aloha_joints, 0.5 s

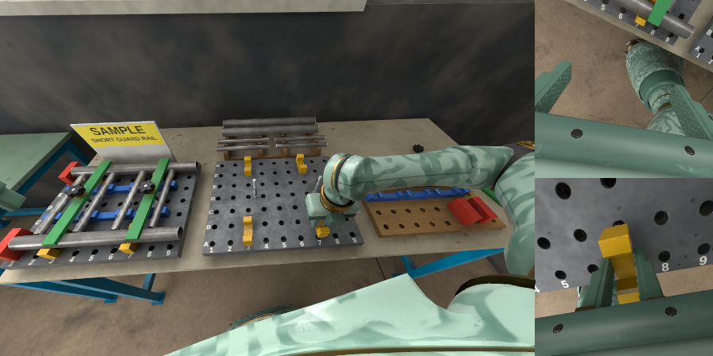R joints 71 60 -85 140 99 -107 125, 312 -216 68, 4 1 -100, -18 -98 -1, 24. L joints 169 66 -141 123 -97 114 -172, 348 332 327, 0 -1 -100, 0 -100 1, 110. Torso joints 335. Base. Head -15 51. Camera 141 -20 524, 61 -16 -77, -26 -97 0
[2.958, 1.154, -2.453, 2.141, -1.701, 1.997, -3.008, 1.00, 1.238, 1.040, -1.492, 2.450, 1.734, -1.859, 2.178, 0.22, 0.335, 0.000, 0.000, 0.000, -0.261, 0.883]

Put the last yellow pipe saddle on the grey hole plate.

[2.958, 1.155, -2.453, 2.141, -1.702, 1.997, -3.008, 1.00, 1.205, 1.034, -1.501, 2.436, 1.677, -1.841, 2.174, 0.00, 0.335, 0.000, 0.000, 0.000, -0.261, 0.883]
